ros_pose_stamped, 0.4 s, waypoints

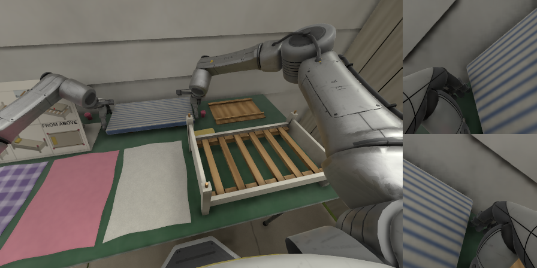R 762 -114 39, 0 3 -100, 99 -15 -1, 104, tips 9 -10 133, 25 113 135, 7 113 135, -11 113 132. L 772 333 40, 0 14 -99, -99 -11 -2, 104, tips 9 10 133, 25 -112 135, 6 -113 135, -11 -113 131. Base. Head -12 46. Camera 136 -16 507, 68 -14 -72, -21 -98 0
right_pose: {position: {x: 0.7623, y: -0.1138, z: 0.0389}, orientation: {x: -0.758, y: -0.653, z: -0.009, w: 0.013}}
right_gripper: {position: 0.1037}
right_thumb: {thumb_x: 0.0088, thumb_y: -0.0100, thumb_z: 0.1330}
right_index: {index_x: 0.0249, index_y: 0.1127, index_z: 0.1346}
right_middle: {middle_x: 0.0066, middle_y: 0.1128, middle_z: 0.1353}
right_ring: {ring_x: -0.0112, ring_y: 0.1128, ring_z: 0.1317}
left_pose: {position: {x: 0.7721, y: 0.3330, z: 0.0399}, orientation: {x: -0.743, y: 0.666, z: 0.047, w: 0.053}}
left_gripper: {position: 0.1037}
left_thumb: {thumb_x: 0.0088, thumb_y: 0.0099, thumb_z: 0.1331}
left_index: {index_x: 0.0249, index_y: -0.1125, index_z: 0.1348}
left_middle: {middle_x: 0.0065, middle_y: -0.1126, middle_z: 0.1353}
left_ring: {ring_x: -0.0114, ring_y: -0.1132, ring_z: 0.1313}
base: {forward: 0.0000, left: 0.0000, turn_left: 0.000}
head: {pan: -0.208, tilt: 0.802}

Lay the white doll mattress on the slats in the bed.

right_pose: {position: {x: 0.7623, y: -0.1136, z: 0.0387}, orientation: {x: -0.758, y: -0.652, z: -0.009, w: 0.013}}
right_thumb: {thumb_x: 0.0092, thumb_y: -0.0097, thumb_z: 0.1332}
right_index: {index_x: 0.0249, index_y: 0.1120, index_z: 0.1346}
right_middle: {middle_x: 0.0066, middle_y: 0.1130, middle_z: 0.1353}
right_ring: {ring_x: -0.0112, ring_y: 0.1124, ring_z: 0.1316}
left_pose: {position: {x: 0.7707, y: 0.3322, z: 0.0413}, orientation: {x: -0.743, y: 0.666, z: 0.046, w: 0.053}}
base: {forward: 0.0002, left: -0.0003, turn_left: 0.000}
head: {pan: -0.207, tilt: 0.802}
